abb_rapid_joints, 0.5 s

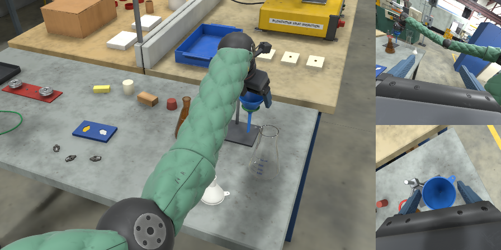R joints 69 31 -43 47 43 -75 -161, 1125 -524 1012, 45 -13 -88, -26 -97 1, 90. L joints 37 52 -29 123 126 -48 141, 639 127 1205, 3 -100 -7, -99 -4 15, 110. Torso joints 720. Camera 279 -718 1585, 71 34 -62, 40 -91 -3
T_ROB_R: MoveAbsJ [69.5,31.4,-43.1,46.7,42.7,-74.6,-161.0], vmax, fine, tool0;
T_ROB_R: g_MoveTo 89.6;
T_ROB_L: MoveAbsJ [36.5,51.6,-28.6,123.4,126.2,-48.4,141.0], vmax, fine, tool0;
T_ROB_L: g_MoveTo 110.0;
Set_torso [720.1];

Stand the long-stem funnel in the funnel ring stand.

T_ROB_R: MoveAbsJ [69.4,33.6,-42.6,52.7,43.2,-78.9,-158.9], vmax, fine, tool0;
T_ROB_L: MoveAbsJ [36.5,51.7,-28.5,123.5,126.2,-48.4,141.0], vmax, fine, tool0;
